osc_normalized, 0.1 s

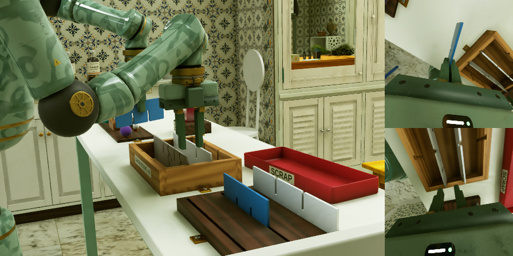R 401 -223 101, 0 0 -100, 97 -23 0, 26. L 454 103 133, -1 -1 -100, 20 -98 1, 3. Base. Camera -95 -1006 311, 53 83 -19, 84 -55 -5

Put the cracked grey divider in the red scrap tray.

[0.021, 0.143, 0.000, 0.000, 0.000, 0.000, 0.53, 0.002, 0.003, 0.000, -0.004, -0.003, 0.006, 1.00, 0.000, 0.000, 0.000]
